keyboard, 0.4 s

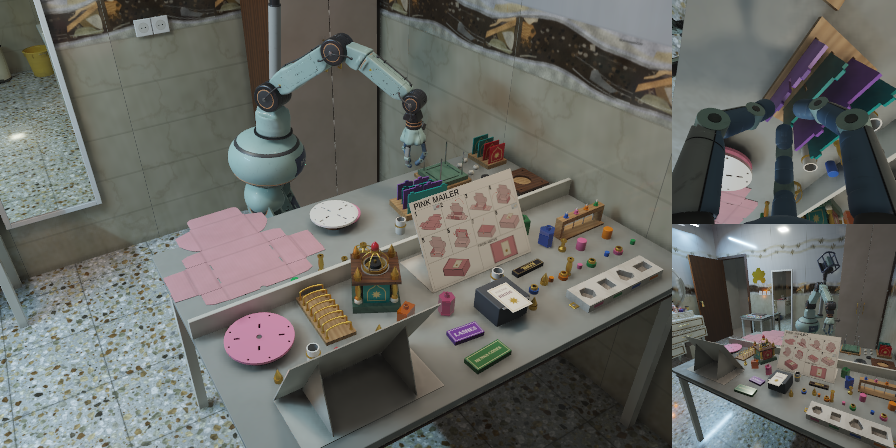R 251 1102 2045, -1 100 1, 49 1 -87, 21, tips 0 -19 147, 16 9 146, -15 9 146. Base. Camera 1271, -2 56 83, 100 4 0

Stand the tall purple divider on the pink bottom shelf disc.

> d17 r3 s54 e4 x1
